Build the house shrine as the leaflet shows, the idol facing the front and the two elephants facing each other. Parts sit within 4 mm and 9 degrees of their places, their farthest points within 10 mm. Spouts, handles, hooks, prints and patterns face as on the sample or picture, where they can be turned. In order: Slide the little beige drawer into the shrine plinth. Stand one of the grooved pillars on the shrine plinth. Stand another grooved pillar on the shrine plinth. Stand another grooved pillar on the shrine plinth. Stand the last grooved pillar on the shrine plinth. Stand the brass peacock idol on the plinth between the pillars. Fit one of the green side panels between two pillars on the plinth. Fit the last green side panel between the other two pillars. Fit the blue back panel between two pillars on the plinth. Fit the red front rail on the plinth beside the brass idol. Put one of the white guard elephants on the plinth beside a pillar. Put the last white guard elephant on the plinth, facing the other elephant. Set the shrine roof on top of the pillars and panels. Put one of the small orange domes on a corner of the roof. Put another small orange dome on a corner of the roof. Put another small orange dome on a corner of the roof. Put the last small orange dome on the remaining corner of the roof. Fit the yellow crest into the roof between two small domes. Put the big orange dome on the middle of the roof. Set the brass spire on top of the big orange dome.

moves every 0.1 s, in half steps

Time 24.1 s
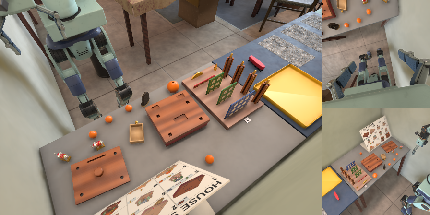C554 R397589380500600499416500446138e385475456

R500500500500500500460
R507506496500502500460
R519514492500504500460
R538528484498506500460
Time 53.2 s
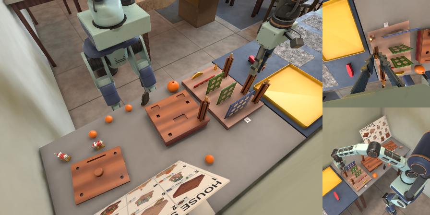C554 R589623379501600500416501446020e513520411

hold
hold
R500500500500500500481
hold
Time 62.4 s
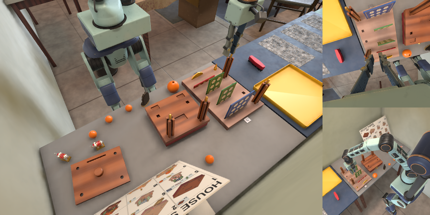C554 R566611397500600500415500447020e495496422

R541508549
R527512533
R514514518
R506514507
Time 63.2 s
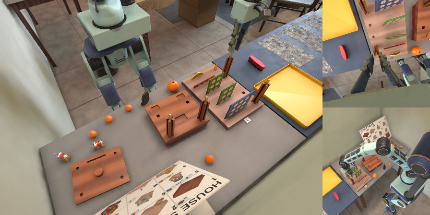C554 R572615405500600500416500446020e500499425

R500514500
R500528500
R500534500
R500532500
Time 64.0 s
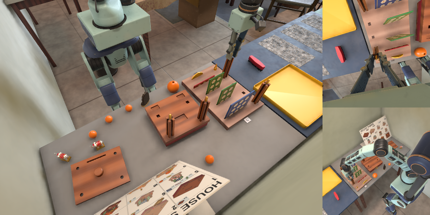C554 R572624405500600500416500446020e503502424

hold
R500500500500500500481
hold
hold
hold
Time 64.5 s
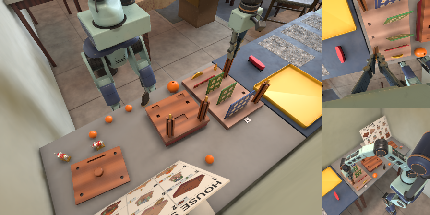C554 R572624405500600500416500446008e503502424

hold
hold
hold
hold
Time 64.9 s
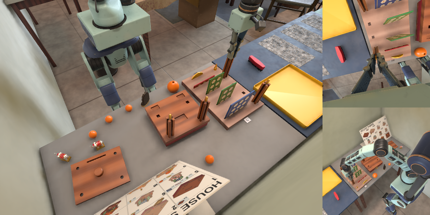C554 R572624405500600500416500446008e503502424

R500484500
R500472500
R500466500
R495470497
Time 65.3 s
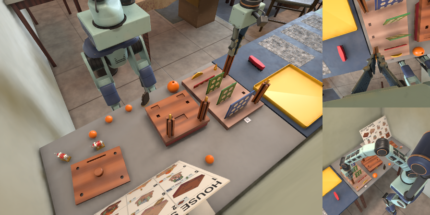C554 R572619405501600500416500446008e501500424

R478474490
R458476484
R436482474500502500500
R416490466500504500500
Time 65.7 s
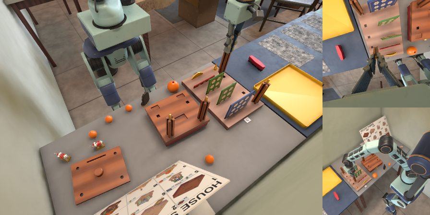C554 R564614402501600500415501447008e494494424

R406492462500504502500
R405492456500504502500
R410492451500504502500
R413492444500504502500
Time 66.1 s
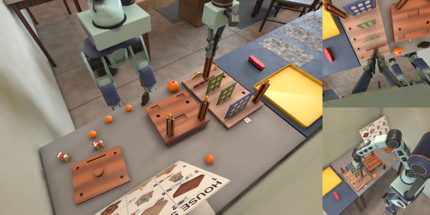C554 R544612393501600500414501449008e481487422

R424488436500504502500
R434488426500504502500
R448488415
R459486410
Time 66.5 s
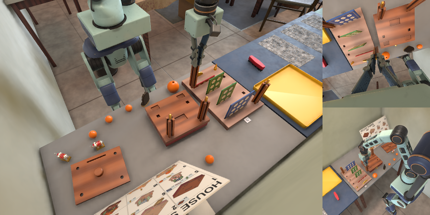C554 R529610377500600500413501451008e474484418

R472488422500502500500
R481492437
R490506459
R494518479
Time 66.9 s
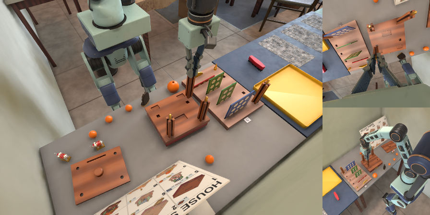C554 R524608364501600501412501452008e474486412

R498518492498500500500
R500516498
hold
hold
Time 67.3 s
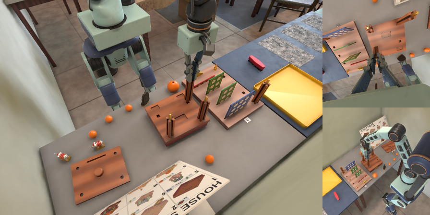C554 R523612362500600500412500452008e475487411

hold
hold
R500500500
R500506500502500500500
R500510500
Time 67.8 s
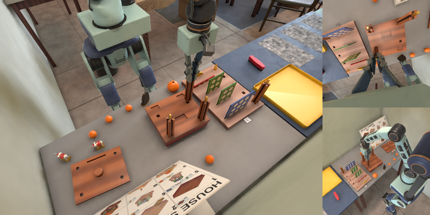C554 R523613363500600501412501452008e475487411

R502510500502500500500
R500510500
R500510498
R500512500
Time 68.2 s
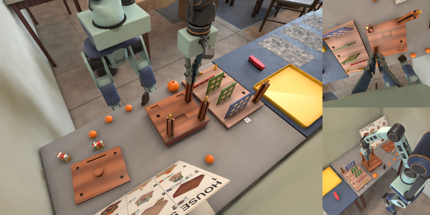C554 R523614362500600501412501452008e476488410

R500514500
R500516502
R498518502
R498520502
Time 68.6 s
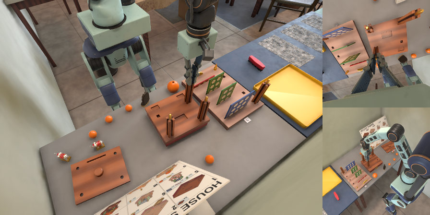C554 R523616362501600501412501452008e477489409

R502498500
R502494500
hold
hold
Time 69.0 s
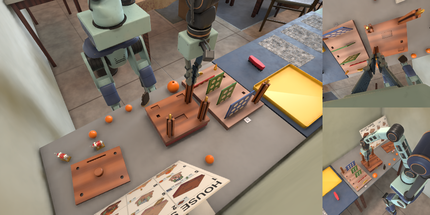C554 R524616362500600501412501452008e477489409

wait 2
R500496500
R498500500
R498506502
R498510502
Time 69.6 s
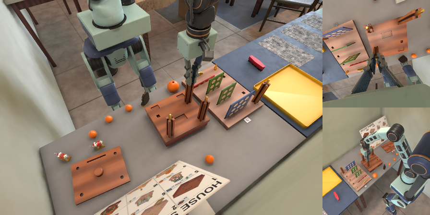C554 R523616362501600501412501452008e477489409

R498516502
R498520502
R498522502
R498526502
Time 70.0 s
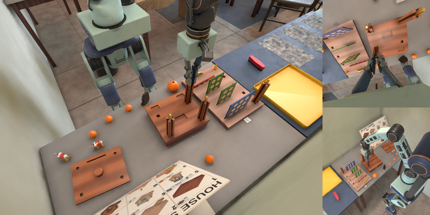C554 R523617362501600501412501452008e477489409

R496530503
R496536503
R497538505
R497538505
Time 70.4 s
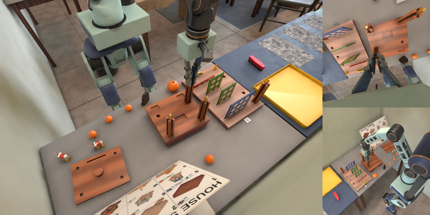C554 R523618362501600500412501452008e477489409

R497538505
R497540505
R502502498
hold
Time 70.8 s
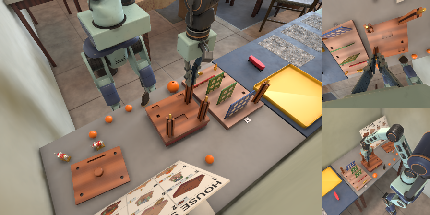C554 R524617362500600501412501452008e477489409

hold
hold
hold
R500504502
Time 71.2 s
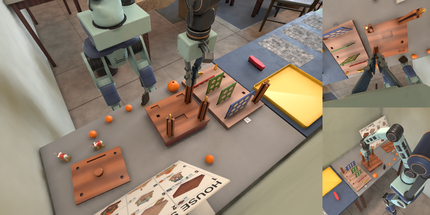C554 R524617362500600501412501452008e477489408

R499502504
R497500505
R497498505
hold
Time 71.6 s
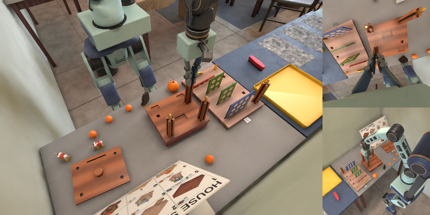C554 R523617363501600501412501452008e477489409

R498498502502500502512
hold
hold
R502500500502500500500
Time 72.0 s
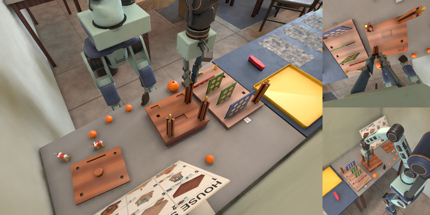C554 R523617363500600501412501452020e477489409

hold
hold
hold
R498486498
R500468498
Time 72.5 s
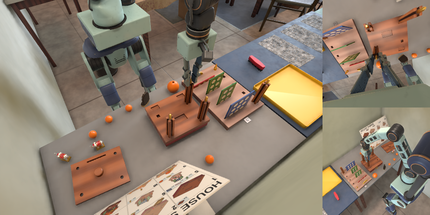C554 R523616363500600502412501452020e476489409

R500462500
R502466502
R514468499
R529474500
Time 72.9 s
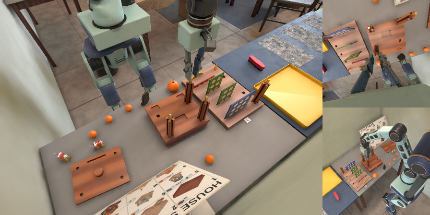C554 R524608363501600502412501452020e474486412

R556488503500498500500
R579502506
R597508505500498500500
R605510505500496500500
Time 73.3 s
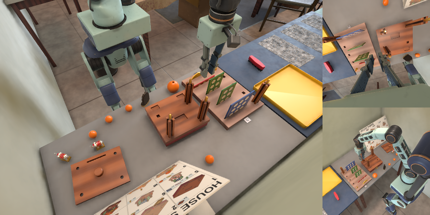C554 R540607363500600502413501451020e482491410

R606510507
R608510507498496498500
R606508507
R608508507
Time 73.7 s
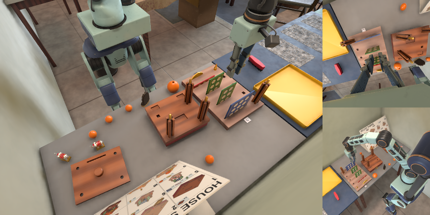C554 R563609364500600501414501449020e496502407

R607510505500498498500
R605510505498496498500
R599508504498496498500
R593508505
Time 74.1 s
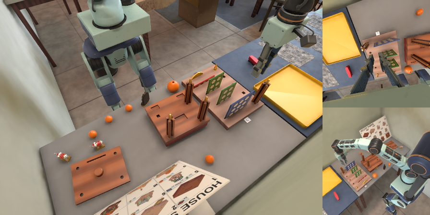C554 R585611366499600501415500447020e511520405

R570510502499498496500
R549512502
R526512499
R510514500
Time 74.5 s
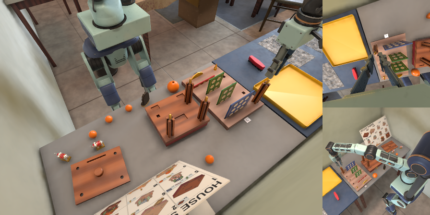C554 R596613366500600501416501446020e518536405

R504508499
hold
hold
hold
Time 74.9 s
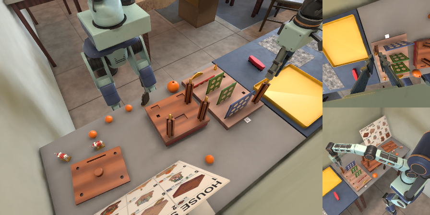C554 R597615366501600500416501446020e518536405

R500514500498498500500
R500530500
R500536500
R500532500
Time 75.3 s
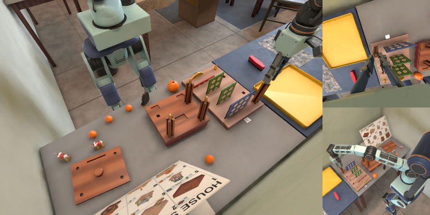C554 R597620366500600500416500446020e518537405

R502524500
R500516500
R500508500
hold
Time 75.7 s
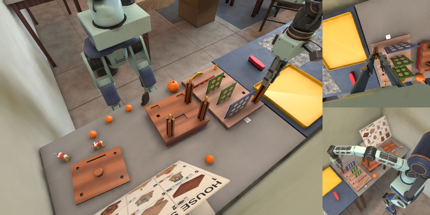C554 R597624366501600500416500446020e519539404

hold
R500500500498500500481
hold
R500500500500500500500
hold
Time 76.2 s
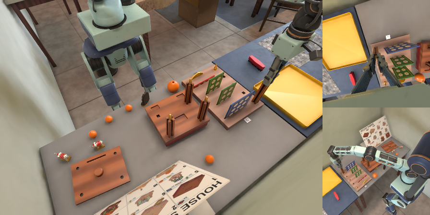C554 R597624366501600499416500446009e519538405

hold
hold
hold
hold
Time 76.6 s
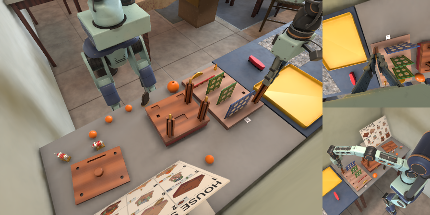C554 R597624366501600499416500446008e519538405

R500484500
R500466500
R498444502
R495428503
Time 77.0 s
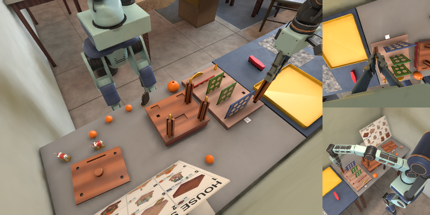C554 R597619366501600499416500446008e518536405

R490410502
R482404500
R462410495
R443430491500502502500
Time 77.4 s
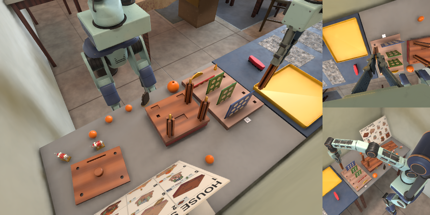C554 R592598366501600499416500446008e513524406

R421458485
R406486480
R398502478500502500500
R396510479
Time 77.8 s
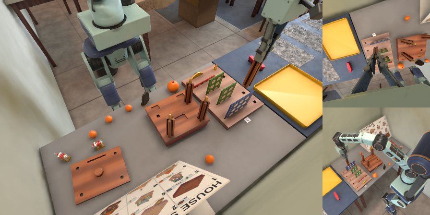C554 R573592362501600499415500447008e499505408

R394514479500502502500
R396514479
R398514478502502502500
R398514478502504502500
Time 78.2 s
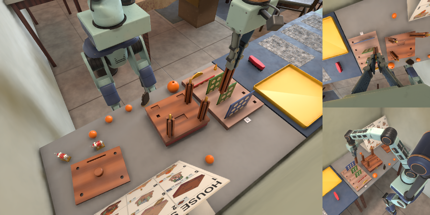C554 R551596358501600499415501448008e485494409

R395514477
R398512478
R395512477500502502500
R397512476
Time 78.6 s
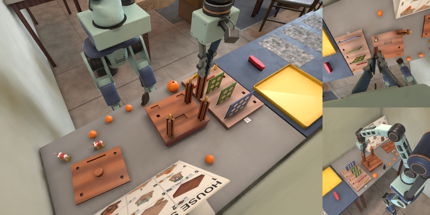C554 R528599353501600499414501449008e474487410

R397514476500502502500
R398514478500502502500
R398514478
R402514479500502500500
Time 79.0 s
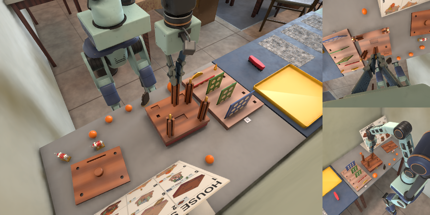C554 R506602349501600499413500450008e465484411

R419520484
R442526487498502502500
R470534492
R489538498
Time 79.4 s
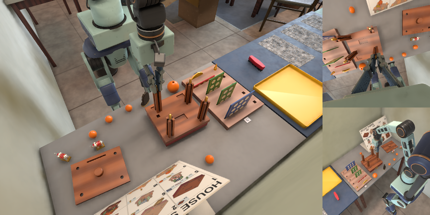C554 R492607346500600499413500452008e462483409

R498532500
R500520500
R502508500
hold
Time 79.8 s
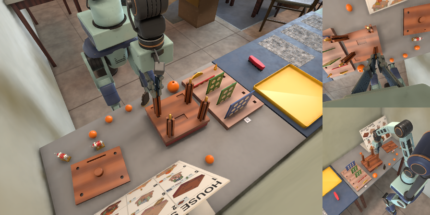C554 R492612346500600499413499452008e463485407

R500500500
hold
R500500500
R500504500
R502510500
R502512500
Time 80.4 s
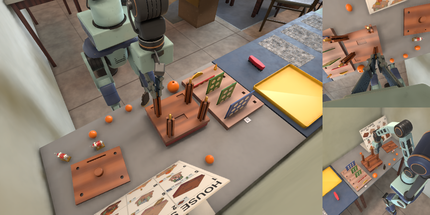C554 R492613346500600499413499452008e463485406

R500510500
R500510500
R500512500
R500514500
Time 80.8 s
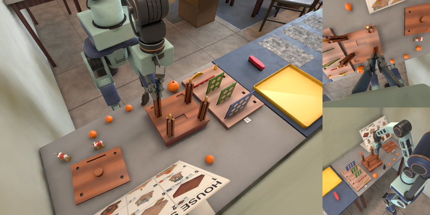C554 R492615346500600499413499452008e464486405

R500514500
R500516502
R500516502
R498516502
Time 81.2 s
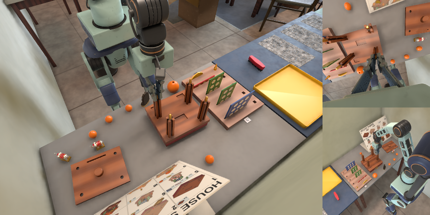C554 R492617346500600499413499452008e465486404

R498522502
R498526502
R498530502
R498534502
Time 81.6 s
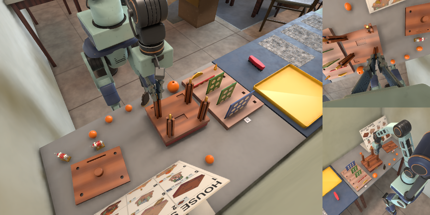C554 R492617346500600498413499452008e465486404

R498538502
R498536502
R501502496500500500500
R502502498
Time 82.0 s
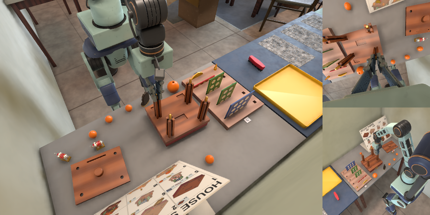C554 R492618346500600498413500452008e465487404

R502502498500500500500
hold
R500504500
hold
R500504500500500500500
R498502502
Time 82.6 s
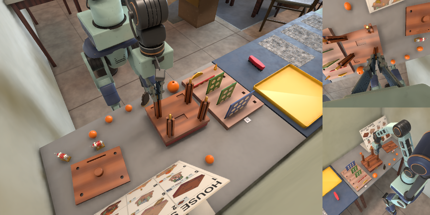C554 R492617346500600499413500452008e465487404

R498498502
R498496502
R498496500502500500512
hold
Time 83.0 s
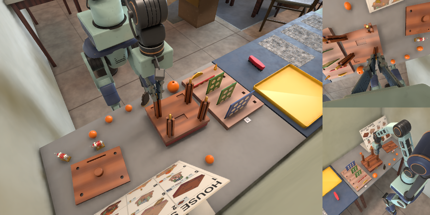C554 R492617346501600499413500451011e464486404

hold
hold
hold
hold
R500486500
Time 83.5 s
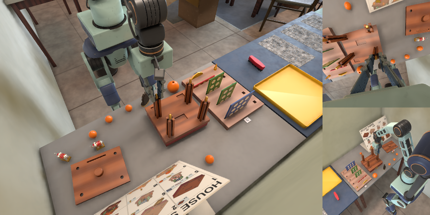C554 R492617346501600499413500451020e464486404

R500472500
R500464502
R500468502500500500540
R497474505500498502540
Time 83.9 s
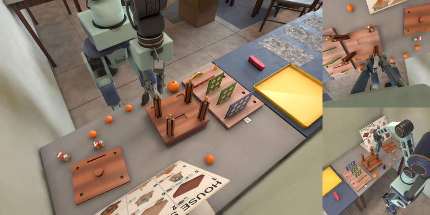C554 R492611346501600499413500452020e462484408

R492486512500492502540
R484508524500484502500
R479530535500478502500
R473548548502472502500
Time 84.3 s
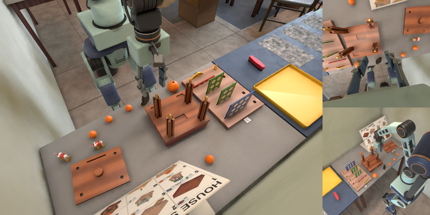C554 R489611351499600499418499442061e460483410

R470558555503468504500
R467562558503466504500
R469560555502466502500
R470556553504468501500
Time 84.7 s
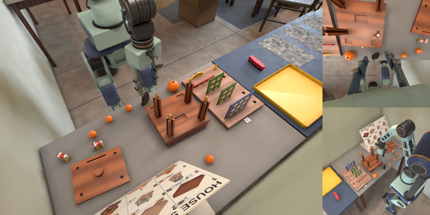C554 R484623362497600501433499426061e460483409

R471552549505472503500
R481544535502480502500
R488534521500488502500
R492524512500494502500
